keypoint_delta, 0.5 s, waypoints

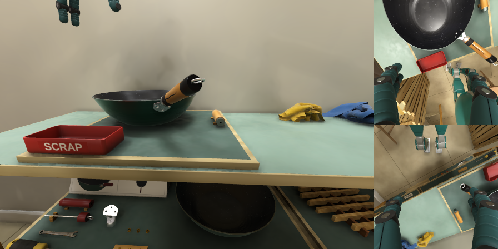R 101 -130 166, 0 100 0, -89 0 47, 126, tips 0 -75 146, 12 74 147, -12 74 147. L -194 -129 352, 0 100 0, 89 0 -46, 126, tips 0 75 145, 12 -74 147, -12 -74 147. Base. Camera 942, 0 30 95, 100 0 0

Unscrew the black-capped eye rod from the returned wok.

B487507472
